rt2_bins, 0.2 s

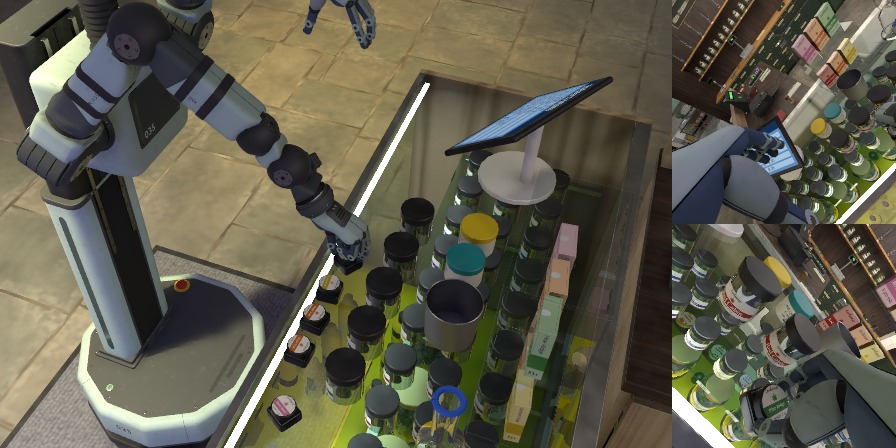R 575 -131 34, 1 -1 -100, 100 -2 1, 21, tips 12 15 104, 13 61 105, 5 37 59, -8 34 52. L 486 34 348, 0 0 -100, -100 0 0, 81, tips 13 10 103, 18 -89 104, 3 -89 105, -11 -90 102. Camera 874 -913 975, -26 64 -72, 93 38 0

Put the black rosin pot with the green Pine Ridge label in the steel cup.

0 128 128 128 128 128 128 237 128 128 128 128 128 128 128 128 127 128 128 127 128 128 128 128 128 128 0 128 128 128 128 128 128 128 128 128 128 128 128
